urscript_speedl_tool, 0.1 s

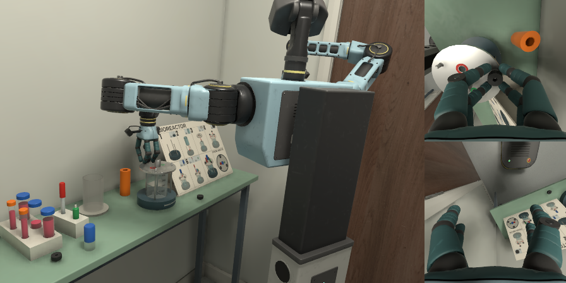R 336 136 1355, 0 100 0, -86 0 -51, 112, tips 19 -66 131, 19 66 131, -19 66 131, -19 -66 131. L -223 382 1173, 0 100 1, -66 0 75, 11, tips 19 14 131, 19 -14 131, -19 -14 131, -19 14 131. Base. Camera 546, 2 24 97, 100 -8 0

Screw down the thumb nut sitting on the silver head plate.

speedl(in_tool([0.000, 0.000, 0.000, 0.00, 0.00, 0.00]), a=5) # right
rq_move(0) # right
set_thumb([0.000, 0.000, 0.000]) # right
set_index([0.000, 0.000, 0.000]) # right
set_middle([0.000, 0.000, 0.000]) # right
set_ring([0.000, 0.000, 0.000]) # right
speedl(in_tool([0.000, 0.000, 0.000, 0.02, 0.04, -2.13]), a=5) # left
rq_move(229) # left
set_thumb([0.000, 0.000, 0.000]) # left
set_index([0.000, 0.000, 0.000]) # left
set_middle([0.000, 0.000, 0.000]) # left
set_ring([0.000, 0.000, 0.000]) # left
set_base([0.000, 0.000, 0.00])
